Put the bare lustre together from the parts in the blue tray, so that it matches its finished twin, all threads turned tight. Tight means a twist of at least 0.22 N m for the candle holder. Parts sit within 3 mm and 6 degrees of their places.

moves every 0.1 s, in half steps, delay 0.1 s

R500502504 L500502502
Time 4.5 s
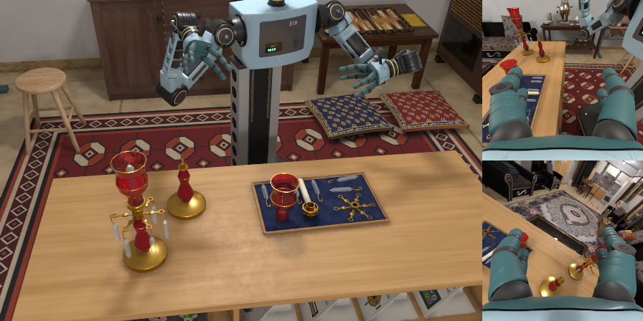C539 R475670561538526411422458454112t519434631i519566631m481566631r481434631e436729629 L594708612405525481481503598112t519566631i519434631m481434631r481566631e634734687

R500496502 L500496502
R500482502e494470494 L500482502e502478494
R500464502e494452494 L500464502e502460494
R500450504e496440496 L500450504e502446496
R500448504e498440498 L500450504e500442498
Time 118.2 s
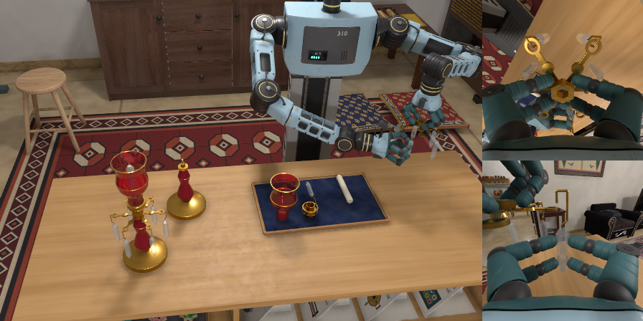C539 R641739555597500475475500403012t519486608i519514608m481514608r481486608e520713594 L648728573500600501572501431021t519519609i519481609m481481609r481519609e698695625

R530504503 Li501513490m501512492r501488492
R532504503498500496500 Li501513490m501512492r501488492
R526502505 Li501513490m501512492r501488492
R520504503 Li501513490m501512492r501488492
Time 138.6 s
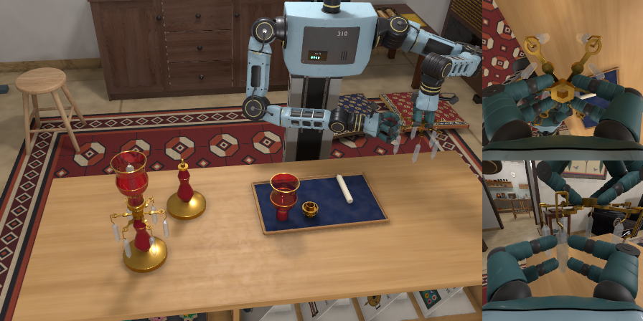C539 R640739585597498475475501403011t519486608i519514608m481514608r481486608e514744624 L648728573501600500477500403021t519519609i519481609m481481609r481519609e699695625

Li502513491m502512491r502487491
R500502500 Li502513491m502512491r502487491
Li502512491m502512491r502487491
R498504502 Li502512491m502512491r502487491
R498510502 Li502512491m502512491r502487491
R498516502 Li502513491m502512491r502487491
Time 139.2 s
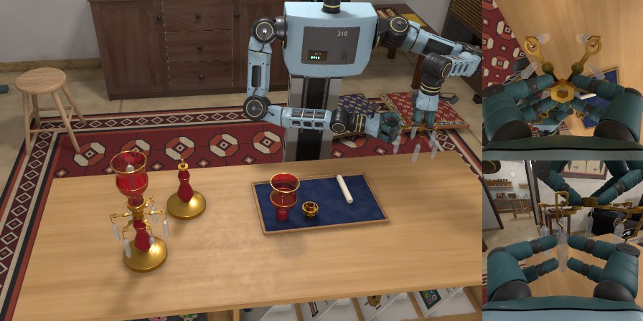C539 R641739584597498475475501403011t519486608i519514608m481514608r481486608e515743623 L648728573501600500477500403021t519519609i519481609m481481609r481519609e699695625

R498518502 Li502513491m502512491r502487491
R498518502 Li502512491m502512491r502487491
R498514502 Li502512491m502512491r502487491
R498510502 Li502512491m502512491r502487491
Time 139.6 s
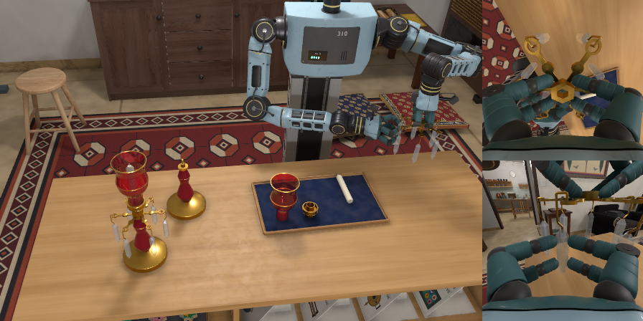C539 R641741585597498474474501403011t519486608i519514608m481514608r481486608e515743623 L648728573501600500477500403021t519519609i519481609m481481609r481519609e699695625

Li502512491m502512491r502487491
Li502512491m502512491r502487491
Li502513491m502512491r502487491
Li502513491m502512491r502487491
Li502512491m502512491r502487491
Ri500496497r500503499 Li502512491m502512491r502487491
Rt500501499i500497498m500498498r500502499 Li502512491m502512491r502487491
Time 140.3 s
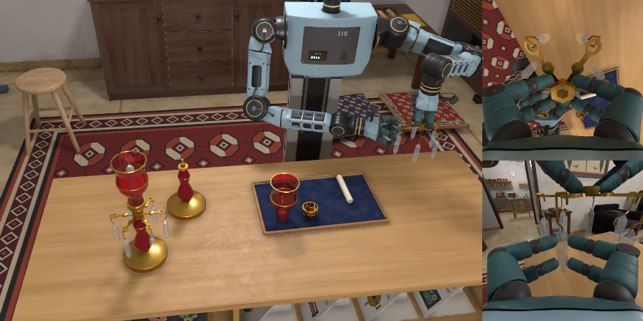C539 R641743585597498474474501403011t519486608i519514608m481514608r481486608e515743622 L648728573501600500477500403021t519519609i519481609m481481609r481519609e699695625

Rt500501500i500499500m500499500r500501500 Li502512491m502512491r502487491
Rt500498500i500502500m500502500r500498500 Li502512491m502512491r502487491
Rt500496500i500504500m500504500r500496500 Li502512491m502512491r502487491
Rt500496500i500504500m500504500 Li502512491m502512491r502487491
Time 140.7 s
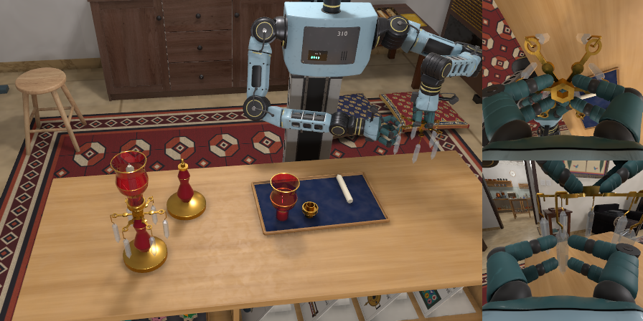C539 R641743585597498474475501403013t519486608i519514608m481515608r481486608e515743622 L648728573501600500477500403021t519519609i519481609m481481609r481519609e699695625

Rt500497500r500497500 Li502512491m502512491r502487491
Rt500498500i500503500m500502500r500498500 Li502512491m502512491r502487491
Rt500498501i500502501m500502501r500498501 Li502512491m502512491r502487491
L500498504500498498500i502512491m502512491r502487491
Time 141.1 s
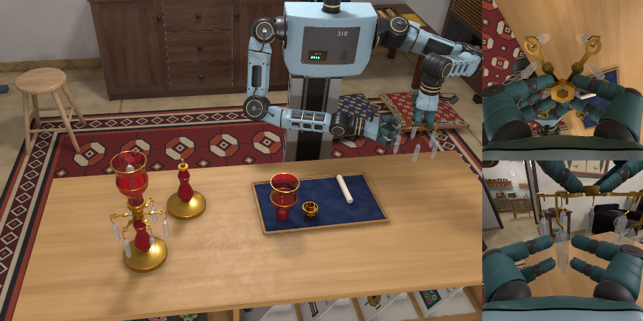C539 R641743585597498474474501403021t519481608i519518608m481518608r481482608e515743622 L648728573501600500477500403021t519519609i519481609m481481609r481519609e699695625

L502498506500492498500i502512491m502512491r502487491
L506500510498482500500i502512491m502512491r502487491
Rr500499500 L510500514498470500500i502512491m502512491r502487491
L513500520500460500500i502512491m502512491r502487491
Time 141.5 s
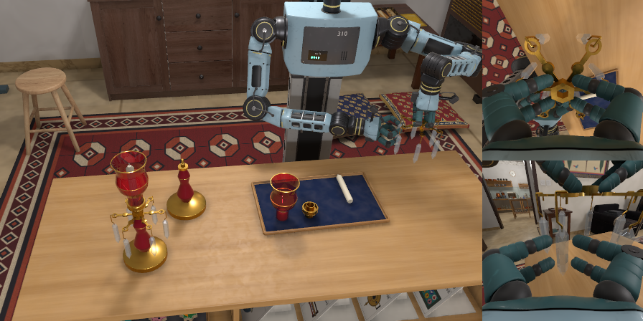C539 R641743585597498474475501403023t519480609i519520609m481520609r481481609e515743622 L648728573501600500480500402021t519519609i519481609m481481609r481519609e699695626

L515498523500454500500i502512491m502512491r502487491
R498502500 L515498525500452500500i502512491m502512491r502487491
L513498524500452500500i502512491m502512491r502487491
L511498526500454500500i502512491m502512491r502487491
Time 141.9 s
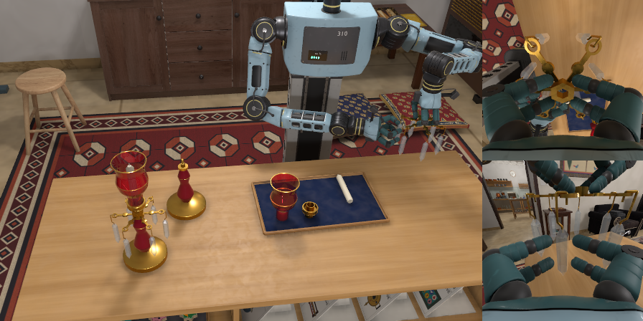C539 R641743585597498475475501403023t519480609i519520609m481520609r481480609e515743622 L651728576501600500504500400021t519519609i519481609m481481609r481519609e701693630

L509500526502454500500i502512491m502512491r502487491
L507500528502454500500i502512491m502512491r502487491
L507500528500452500500i502512491m502512491r502487491
L505498528500452500500i502512491m502512491r502487491
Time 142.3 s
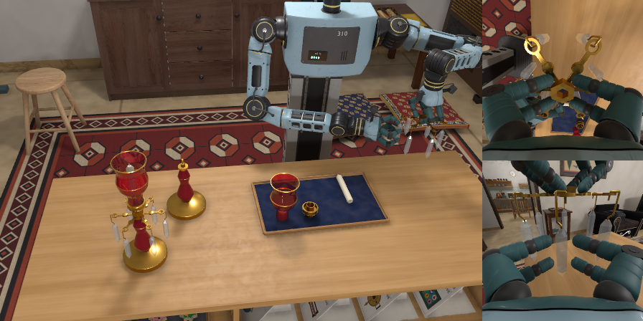C539 R641743584597498475475501403023t519480609i519520609m481520609r481480609e515743622 L653728580501600500529500404021t519519609i519481609m481481609r481519609e703691635

L503498530500452500500i502512491m502512491r502487491
L501500530500452500500i502512491m502512491r502487491
L499500530500452500500i502512491m502512491r502487491
R500502502 L497500528502456500500i502512491m502512491r502487491
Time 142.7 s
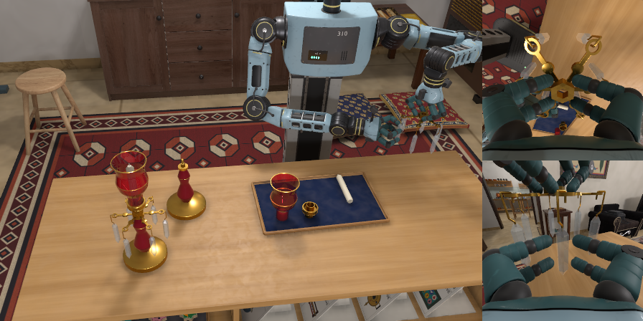C539 R641743584597498475475501403023t519480609i519520609m481520609r481480609e515743622 L654728584501600500553500415021t519519609i519481609m481481609r481519609e704688639

R502502502 L497498524502462500500i502512491m502512491r502487491
R504502500 L497500518502472500500i502512491m502512491r502487491
L498500512i502512491m502512491r502487491
Li502512491m502512491r502487491
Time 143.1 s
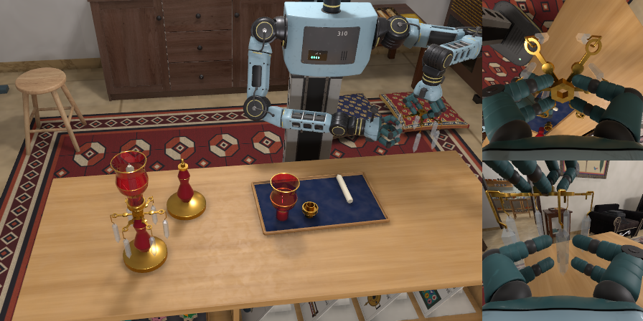C539 R641743584597498475475501403023t519480609i519520609m481520609r481480609e515743622 L654728588500600501571500429021t519519609i519481609m481481609r481519609e705685642

Li502512492m502512492r502487491
R498500502t500505500i500495500m500495500r500505500 Li502512492m502512492r502487491
Li502512491m502512491r502487491
Rt500505500i500495500m500495500r500505500 Li502512491m502512491r502487491
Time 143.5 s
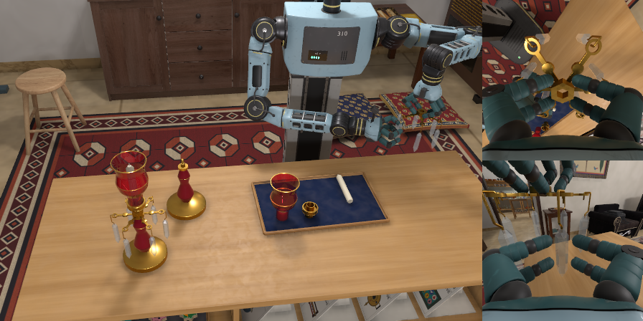C539 R641743584597498474475501403022t519481609i519519609m481519609r481481609e515743622 L653728589500600501573501432021t519519609i519481609m481481609r481519609e705685643

Rt500505500i500495500m500495500r500505500 Li502512492m502512492r502487491
Rt500505500i500495500m500495500r500505500 Li502512492m502512492r502487491
Rt500500499i500499500m500499500r500501500 Li502512492m502512492r502487491
Rt500501498i500497497m500498498r500502498 Li502512491m502512491r502487491
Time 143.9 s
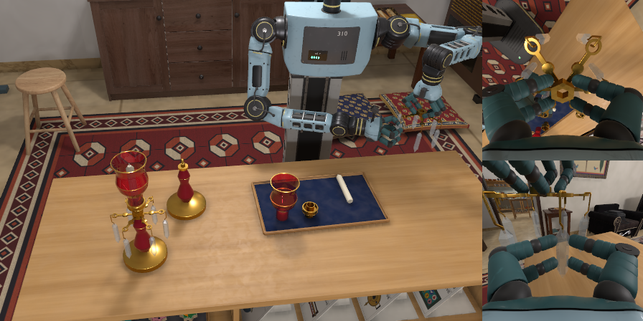C539 R641743584597498474474501403011t519487610i519514610m481513609r481487609e515743622 L654728589500600501573501432021t519519609i519481609m481481609r481519609e705685643

Rt500504498i500494496m500495497r500505497 Li502512491m502512491r502487491
Rt500505498i500493496m500494497r500506497 Li502512492m502512492r502487491
Li502512492m502512492r502487491
Rt500502499i500497499m500497499r500503499 Li502512492m502512492r502487491
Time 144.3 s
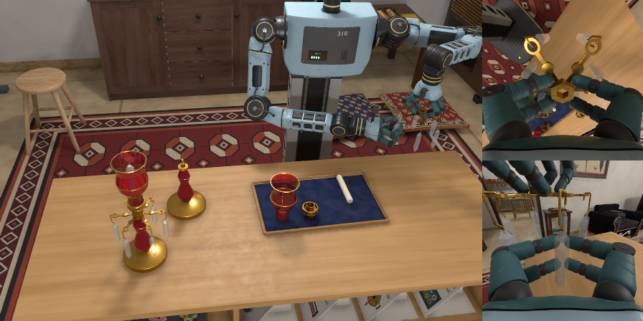C539 R641743584597498474474501403002t519490607i519509607m481509607r481491607e515743622 L653728589500600501573501432021t519519609i519481609m481481609r481519609e705685643

Rt500502500i500498500m500497499r500503499 Li502512492m502512492r502487491
Rt500503502i500498503m500498503r500502503 Li502512492m502512492r502487491
Rm500498503r500502503 Li502512492m502512492r502487491
Ri500500502m500500502r500501502 Li502512492m502512492r502487491
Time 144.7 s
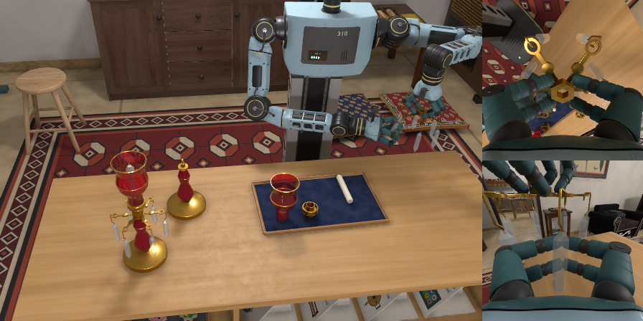C539 R641743584597498474474501403000t519493608i519506607m481506607r481493607e515743622 L653728589500600501573501432021t519519609i519481609m481481609r481519609e705685643

Rt500502499i500498499m500498499r500502499 Li502512492m502512492r502487491
Rt500503498i500495497m500495497r500505497 Li502512492m502512492r502487491
Rt500500498i500498498m500498497r500501497 Li502512492m502512492r502487491
Rt500493499i500507499m500507499r500493499 Li502512492m502512492r502487491
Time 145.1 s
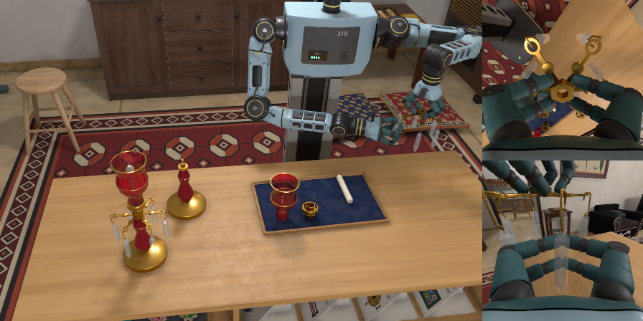C539 R641743584597498474474501403000t519494609i519506609m481506609r481494609e515743622 L653728589500600501573501432021t519519609i519481609m481481609r481519609e705685643

Rt500489499i500514500m500513500r500487500 Li502512492m502512492r502487491
Rt500488501i500514501m500513501r500487501 Li502512492m502512492r502487491
Rt500492501 Li502512492m502512492r502487491
Rm500505500 Li502512492m502512492r502487491
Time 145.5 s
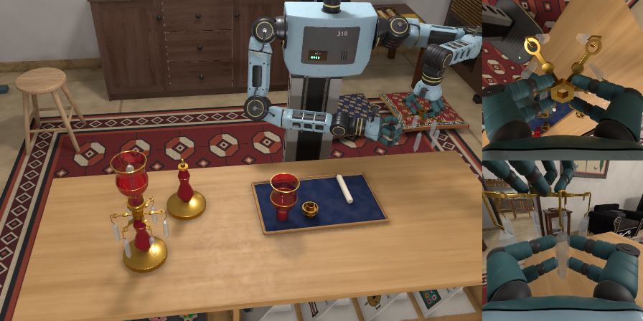C539 R641743584597498474474501403016t519484609i519516609m481516609r481484609e515743622 L654728589500600501573501432021t519519609i519481609m481481609r481519609e705685643

Li502512492m502512492r502487491
Li502512492m502512492r502487491
Li502512492m502512492r502487491
Li502512492m502512492r502487491
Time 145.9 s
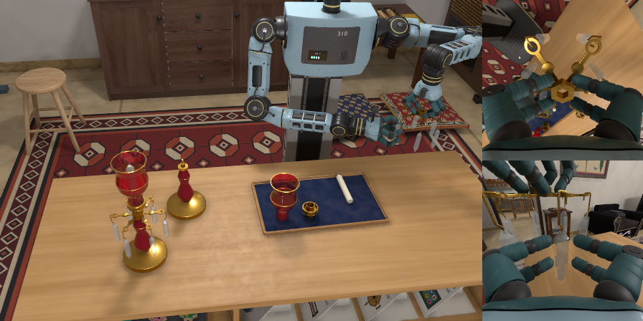C539 R641743584597498474474501403025t519480609i519521609m481521609r481479609e515743622 L654728589500600501573501432021t519519609i519481609m481481609r481519609e705685643

Li502512492m502512491r502487491
Li502512492m502512491r502487491
Li502512492m502512492r502487491
Li502512492m502512492r502487491
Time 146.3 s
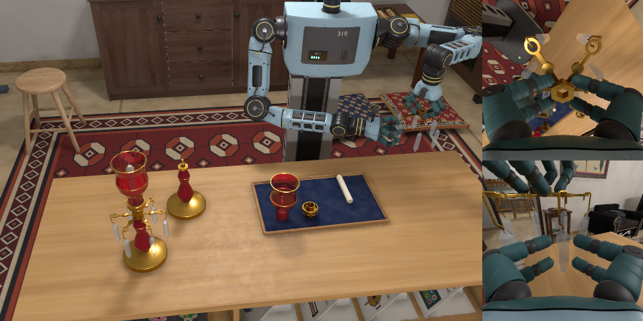C539 R641743584597498474474501403025t519480609i519521609m481521609r481479609e515743622 L654728589500600501573501432021t519519609i519481609m481481609r481519609e705685643

Li502512492m502512492r502487491
Li502512492m502512491r502487491
Li502512492m502512491r502487491
Li502512492m502512491r502487491
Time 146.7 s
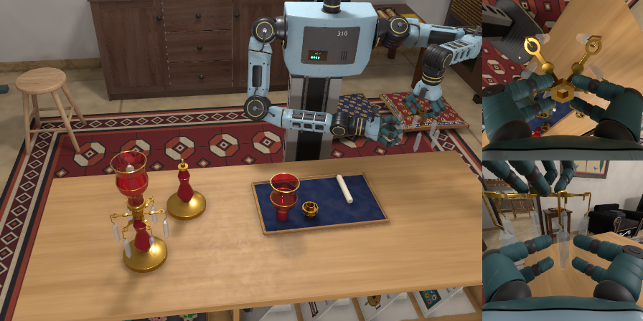C539 R641743584597498474474501403025t519480609i519521609m481521609r481479609e515743622 L654728589500600501573501432021t519519609i519481609m481481609r481519609e705685643

Li502512492m502512492r502487491
Li502512492m502512492r502487491
Li502512492m502512491r502487491
Li502512492m502512491r502487491
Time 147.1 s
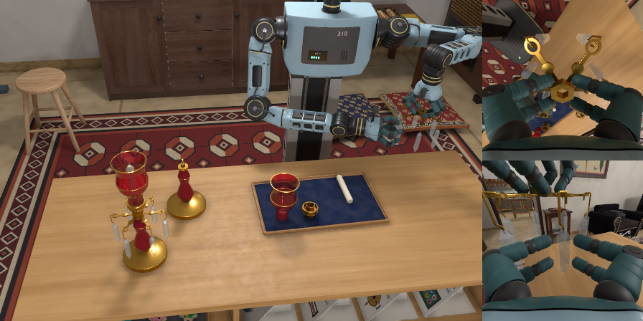C539 R641743584597498474474501403025t519480609i519521609m481521609r481479609e515743622 L653728589500600501573501432021t519519609i519481609m481481609r481519609e705685643

Li502512492m502512491r502487491
Li502512492m502512491r502487491
Li502512492m502512491r502487491
Li502512492m502512491r502487491
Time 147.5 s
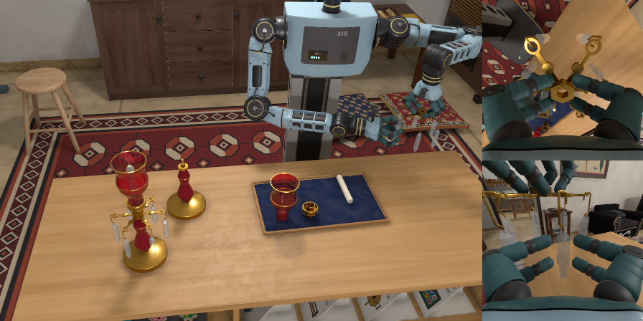C539 R641743584597498474474501403025t519480609i519521609m481521609r481479609e515743622 L653728589500600501573501432021t519519609i519481609m481481609r481519609e705685643

Li502512492m502512491r502487491
Li502512492m502512491r502487491
Li502512492m502512491r502487491
Li502512492m502512491r502487491
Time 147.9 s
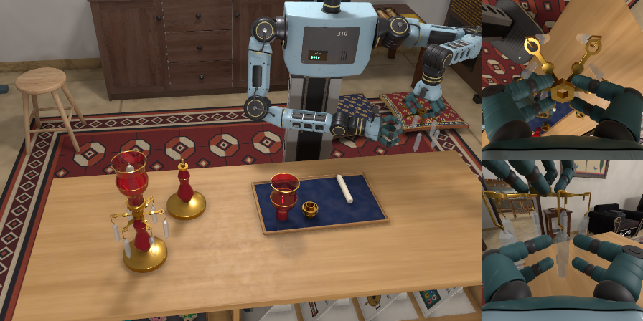C539 R641743584597498474474501403025t519480609i519521609m481521609r481479609e515743622 L654728589500600501573501432021t519519609i519481609m481481609r481519609e705685643

Lt500493496i502512492m502512491r502487491
Li502512492m502512491r502487491
Li502512492m502512491r502487491
Li502512492m502512492r502487491
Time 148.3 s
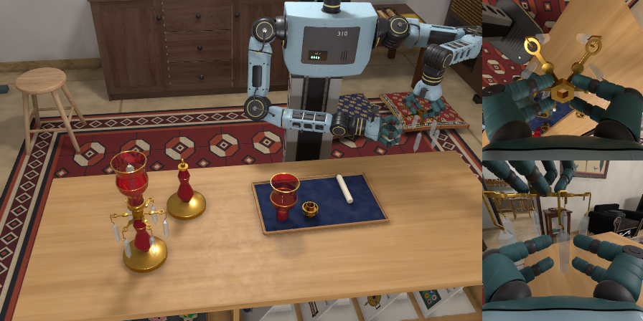C539 R641743584597498474474501403025t519480609i519521609m481521609r481479609e515743622 L654728589500600501573501432021t519519609i519481609m481481609r481519609e705685643

Li502512492m502512492r502487491
Li502512492m502512491r502487491
Li502512492m502512491r502487491
Li502512492m502512491r502487491
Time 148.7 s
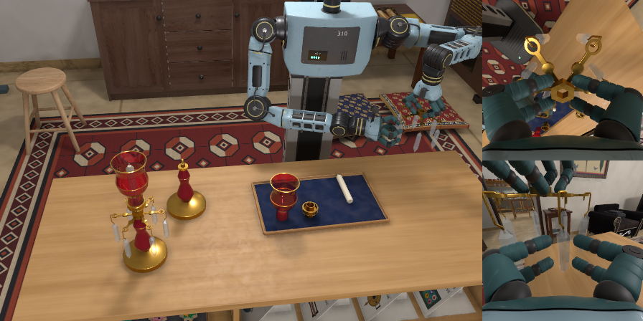C539 R641743584597498474474501403025t519480609i519521609m481521609r481479609e515743622 L654728589500600501573501432021t519519609i519481609m481481609r481519609e705685643

Li502512492m502512491r502487491
Li502512492m502512491r502487491
Li502512492m502512491r502487491
Li502512492m502512491r502487491
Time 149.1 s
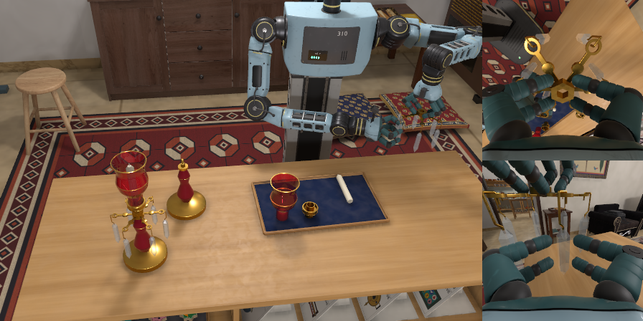C539 R641743584597498474474501403025t519480609i519521609m481521609r481479609e515743622 L653728589500600501573501432021t519519609i519481609m481481609r481519609e705685643

Li502512492m502512491r502487491
Li502512492m502512491r502487491
Li502512492m502512491r502487491
Li502512492m502512491r502487491
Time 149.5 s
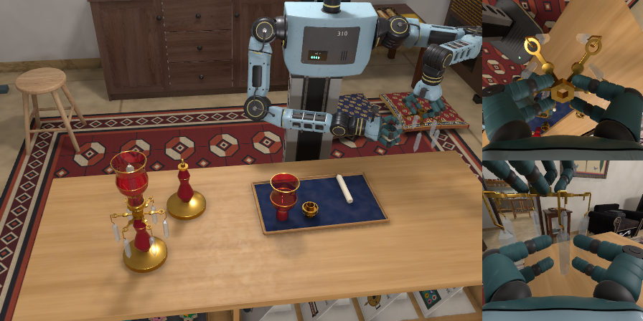C539 R641743584597498474474501403025t519480609i519521609m481521609r481479609e515743622 L653728589500600501573501432021t519519609i519481609m481481609r481519609e705685643

Li502512492m502512491r502487491
Li502512492m502512491r502487491
Li502512492m502512491r502487491
Li502512492m502512491r502487491
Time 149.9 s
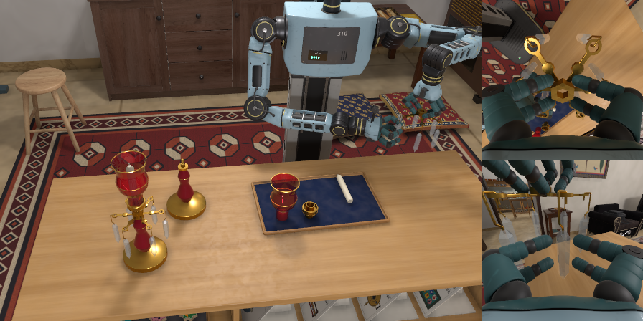C539 R641743584597498474474501403025t519480609i519521609m481521609r481479609e515743622 L654728589500600501573501432021t519519609i519481609m481481609r481519609e705685643

Li502512492m502512491r502487491
Li502512492m502512491r502487491
Li502512492m502512491r502487491
Li502512492m502512491r502487491
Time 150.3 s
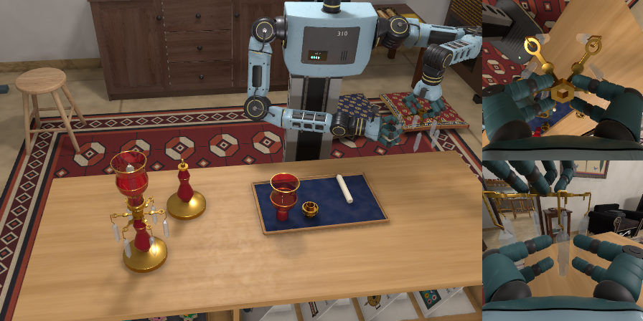C539 R641743584597498474474501403025t519480609i519521609m481521609r481479609e515743622 L653728589500600501573501432021t519519609i519481609m481481609r481519609e705685643

Li502512492m502512491r502487491
Li502512492m502512491r502487491
Li502512492m502512491r502487491
R496502502t500503500i500497500m500498500r500503500 Li502512492m502512491r502487491
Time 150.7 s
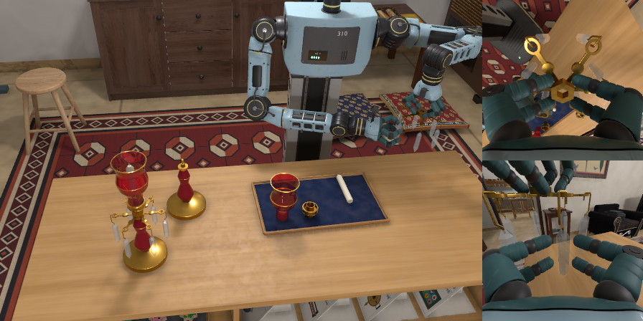C539 R641743584597498474474501403025t519480609i519521609m481521609r481479609e515743622 L654728589500600501573501432021t519519609i519481609m481481609r481519609e705685643

Rt500505500i500495500m500495500r500505500 Li502512492m502512491r502487491
Rt500505500i500495500r500505500 Li502512492m502512491r502487491
Rt500505500i500495500m500495500r500505500 Li502512492m502512491r502487491
Rt500505500i500495500m500495500r500505500 Li502512492m502512491r502487491
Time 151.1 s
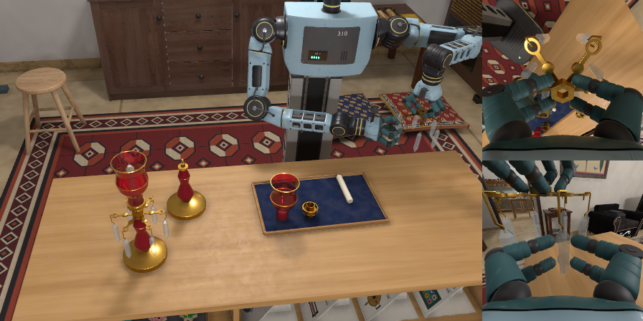C539 R641743584597498474474501403017t519484609i519517609m481517609r481483609e515743622 L653728589500600501573501432021t519519609i519481609m481481609r481519609e705685643

Rt500505500i500495500m500495500r500505500 Li502512492m502512491r502487491
Rt500500499i500500499m500495500r500505500 Li502512492m502512491r502487491
Rt500501499i500498498m500499499r500502499 Li502512492m502512491r502487491
Rt500503497i500495496m500497497r500504496 Li502512492m502512491r502487491
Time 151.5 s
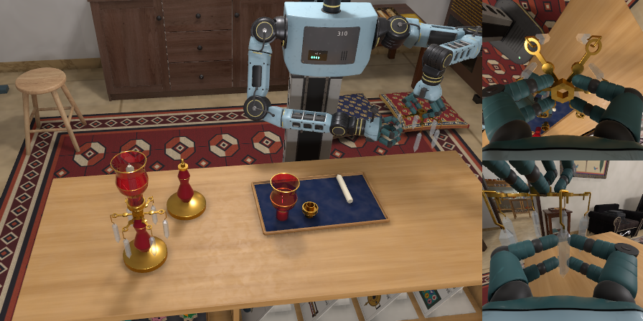C539 R641743584597498474474501403011t519487610i519514610m481513610r481487610e515743622 L654728589500600501573501432021t519519609i519481609m481481609r481519609e705685643

Rt500504498i500495497m500497497r500503497 Li502512492m502512491r502487491
Rt500501501i500500501m500499501r500500501 Li502512492m502512491r502487491
Rt500499502m500497502r500503502 Li502512492m502512491r502487491
Rt500498501m500497502r500503502 Li502512492m502512491r502487491
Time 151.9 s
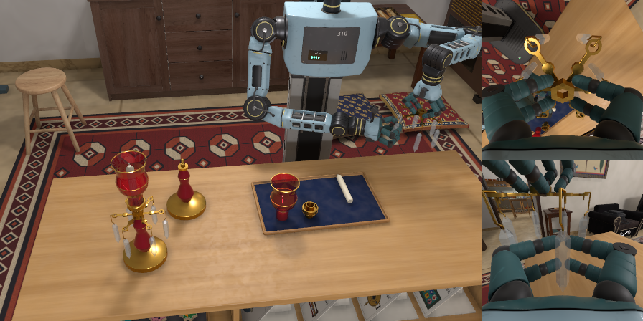C539 R641743584597498474474501403004t519490608i519511607m481510607r481491607e515743622 L653728589500600501573501432021t519519609i519481609m481481609r481519609e705685643

Rm500496501r500505501 Li502512492m502512491r502487491
Rt500501500m500497500r500502500 Li502512492m502512491r502487491
Rt500501500i500499500m500500499r500500499 Li502512492m502512491r502487491
Rt500500499i500500499m500503499r500497499 Li502512492m502512491r502487491
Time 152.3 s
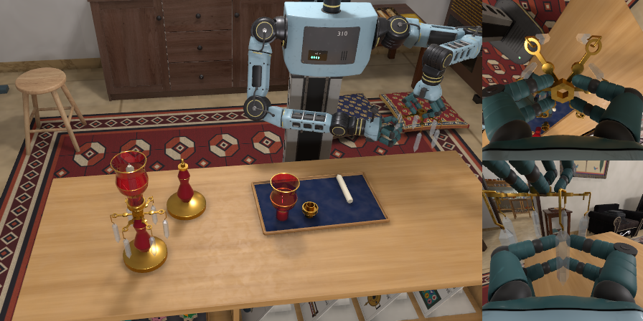C539 R641743584597498474474501403008t519489609i519512609m481507610r481494610e515743622 L653728589500600501573501432021t519519609i519481609m481481609r481519609e705685643

Rt500497500i500501500m500505499r500494499 Li502512492m502512491r502487491
Ri500502500m500506500r500493500 Li502512492m502512491r502487491
Li502512492m502512491r502487491
Rt500499500 Li502512492m502512491r502487491
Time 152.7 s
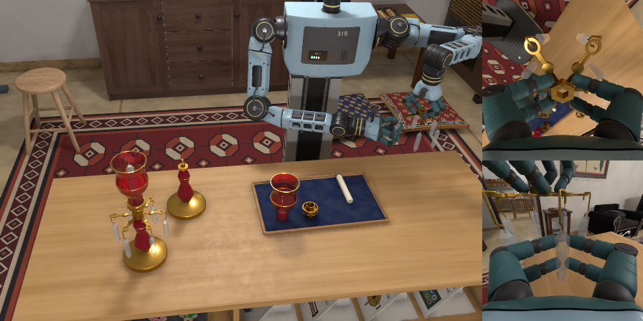C539 R641743584597498474474501403010t519487609i519513609m481511609r481489609e515743622 L653728589500600501573501432021t519519609i519481609m481481609r481519609e705685643

Rt500497500i500502500m500503500r500497500 Li502512492m502512491r502487491
Ri500502500 Li502512492m502512491r502487490
Li502512492m502512491r502487490
Li502512492m502512491r502487491
